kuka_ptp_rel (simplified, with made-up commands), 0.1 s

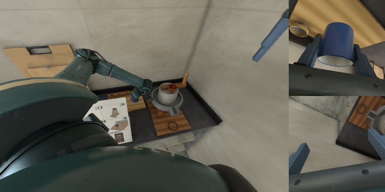R joints 141 19 -109 83 -43 97 -122, 411 -67 572, 0 0 -100, 0 100 0, 110. L joints 85 56 -118 98 -124 82 -42, 439 425 139, 5 55 -83, -99 10 0, 56. Torso joints 485. Base. Head 39 45. Camera 92 52 655, 55 45 -71, 63 -77 0

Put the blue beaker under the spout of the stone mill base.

R: PTP_REL {A1 -0.05, A2 0.03, A3 -0.03, A4 0.22, A5 -0.05, A6 -0.18, A7 0.10}
L: PTP_REL {A1 -0.72, A2 -2.01, A3 -0.39, A4 2.83, A5 -2.00, A6 0.60, A7 1.45}
L: GRIP(53.3)
SET_torso({t1 1.3})
